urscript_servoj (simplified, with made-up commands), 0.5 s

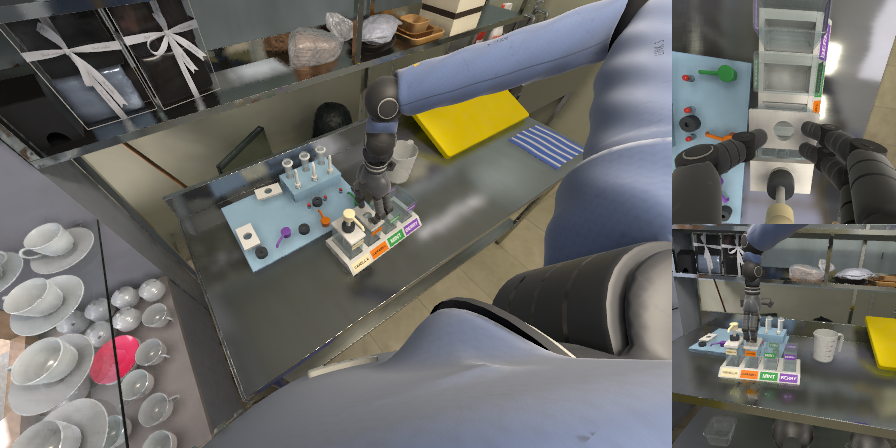R joints 106 58 -123 128 -70 -5 -38, 568 -343 166, 1 0 -100, -97 -25 -1, 42, tips 0 -33 175, 15 31 177, -15 31 177. Torso joints 849. Head -24 53. Camera 124 -38 806, 55 -24 -80, -40 -92 0
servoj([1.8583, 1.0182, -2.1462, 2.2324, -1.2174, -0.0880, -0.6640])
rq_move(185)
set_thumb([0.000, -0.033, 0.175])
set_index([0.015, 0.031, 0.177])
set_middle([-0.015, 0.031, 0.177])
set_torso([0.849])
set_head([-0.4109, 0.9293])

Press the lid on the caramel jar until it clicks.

servoj([1.8466, 1.0108, -2.1688, 2.2219, -1.1914, -0.1068, -0.6722])
rq_move(165)
set_thumb([0.000, -0.039, 0.176])
set_index([0.015, 0.038, 0.178])
set_middle([-0.015, 0.037, 0.178])
set_head([-0.4104, 0.9282])
